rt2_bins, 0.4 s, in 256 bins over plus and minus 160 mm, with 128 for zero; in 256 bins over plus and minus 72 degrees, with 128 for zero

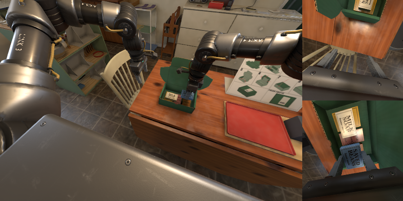R 550 -47 852, 0 0 -100, 100 0 0, 51. L 547 236 910, 13 -9 -99, -99 -1 -13, 87. Base. Head 20 55. Camera 119 26 1317, 54 20 -82, 34 -94 0

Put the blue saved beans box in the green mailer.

0 128 130 128 128 128 128 149 128 128 128 128 128 128 54 128 128 128 128 128
